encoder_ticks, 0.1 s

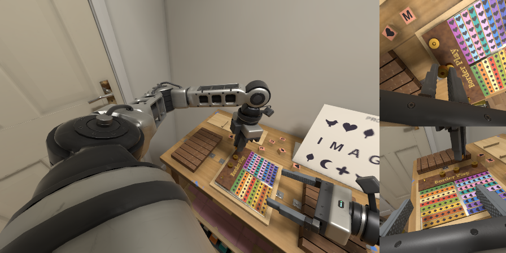R joints 61 31 -79 96 -54 41 -69, 392 82 85, -18 92 -34, 98 19 0, 110. L joints 68 55 -65 109 80 -100 25, 423 251 81, 0 0 -100, -43 -91 -1, 18. Torso joints 408. Base. Head 57 38. Camera 87 72 434, 43 66 -62, 84 -54 0
2738,2400,1152,3143,1431,2517,1268,110,2826,2675,1307,3287,2961,906,2334,18,408,0,0,2048,2696,2480

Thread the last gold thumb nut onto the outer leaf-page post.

2738,2401,1152,3143,1430,2517,1268,110,2808,2697,1320,3375,2976,899,2504,0,408,0,0,2048,2696,2480
